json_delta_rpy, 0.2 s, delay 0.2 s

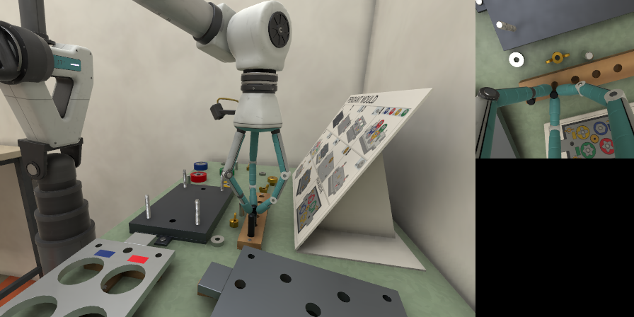R 653 -181 874, 0 0 -100, 72 69 0, 7, tips 0 -11 198, 8 4 198, -9 5 198. Base. Camera 700 -579 1066, -19 95 -24, 98 20 2

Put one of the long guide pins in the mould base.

{"arm": {"position": {"x": -8.6, "y": -2.4, "z": 38.3}, "grip": 0.02, "middle": {"middle_x": 0.8, "middle_y": -1.1, "middle_z": -0.4}}}
